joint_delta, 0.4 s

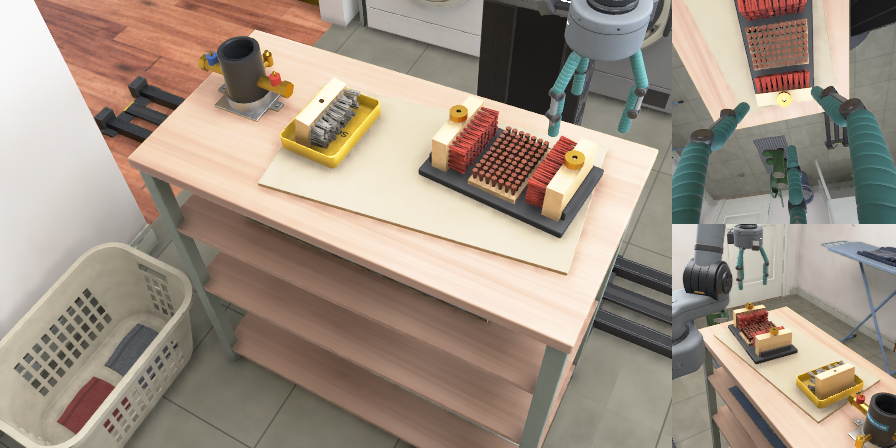R joints -9 -32 13 109 -19 67 -96, 453 233 205, 0 0 -100, -87 -49 0, 100. Torso joints 809. Base. Camera 1274 371 961, -49 -38 -78, -50 86 -10

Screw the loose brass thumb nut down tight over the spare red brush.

done
